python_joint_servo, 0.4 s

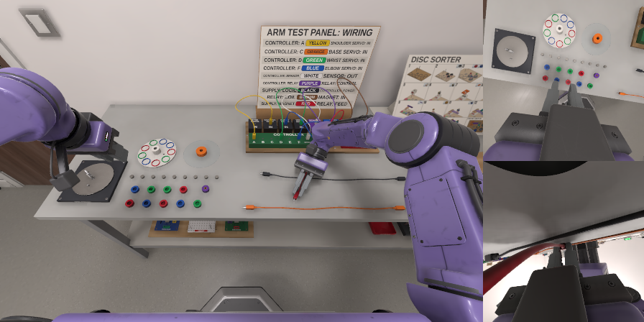R joints 106 14 14 65 45 -113 64, 453 -188 18, -71 43 -56, -51 -86 0, 11. L joints 169 76 35 132 -50 -100 80, 421 291 244, 37 0 -93, 0 -100 0, 21. Torso joints 687. Head 0 52. Camera 125 0 596, 62 0 -78, 0 -100 0
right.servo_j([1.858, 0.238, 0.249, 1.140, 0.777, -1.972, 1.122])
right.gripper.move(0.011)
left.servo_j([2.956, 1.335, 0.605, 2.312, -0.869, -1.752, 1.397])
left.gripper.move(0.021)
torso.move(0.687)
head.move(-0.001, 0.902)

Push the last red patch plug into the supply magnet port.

right.servo_j([1.986, 0.256, 0.234, 1.223, 0.757, -1.973, 1.130])
right.gripper.move(0.000)
left.servo_j([2.960, 1.339, 0.604, 2.314, -0.867, -1.757, 1.400])
